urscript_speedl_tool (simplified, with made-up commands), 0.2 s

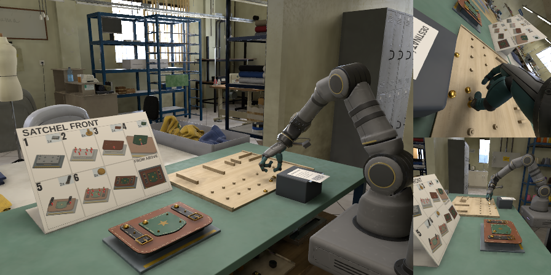R 231 409 1109, -7 100 -2, -97 -7 -24, 12, tips 14 22 91, 14 57 92, 5 36 63. Base. Camera 450, 0 24 97, 100 1 0

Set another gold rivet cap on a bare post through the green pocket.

speedl(in_tool([0.027, -0.001, 0.062, 0.00, 0.00, 0.00]), a=5)
rq_move(217)
set_thumb([0.000, 0.000, 0.000])
set_index([0.000, 0.000, 0.000])
set_middle([0.000, 0.000, 0.000])
set_base([0.000, 0.000, 0.00])
